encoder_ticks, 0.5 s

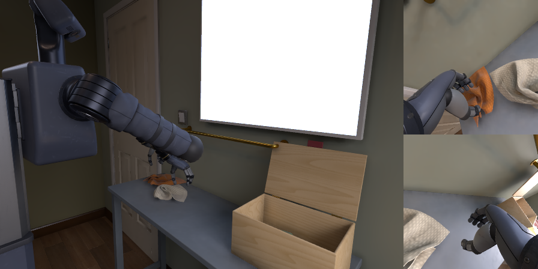R joints 59 16 -85 90 28 -108 121, 529 -80 112, 1 -2 -100, 62 -78 2, 45, tips 15 17 124, 21 77 126, 4 77 125, -13 78 122, -27 79 109. L joints 79 45 -104 93 49 -42 55, 607 198 138, 0 0 -100, -97 24 0, 48, tips 15 -15 124, 21 -78 125, 4 -78 126, -12 -78 121, -28 -80 109. Torso joints 801. Camera -224 -815 506, 77 62 -15, 63 -77 1
2718,2229,1081,3073,2369,822,3427,45,15,17,124,21,77,126,4,77,125,-13,78,122,-27,79,109,2949,2561,860,3102,2603,1568,2677,48,15,-15,124,21,-78,125,4,-78,126,-12,-78,121,-28,-80,109,801

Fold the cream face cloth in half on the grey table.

2694,2114,1097,2892,2354,822,3479,46,15,16,124,21,78,125,4,78,125,-13,78,122,-27,79,109,2946,2556,858,3069,2626,1599,2639,46,15,-16,124,21,-78,125,4,-78,126,-12,-77,121,-28,-80,109,801
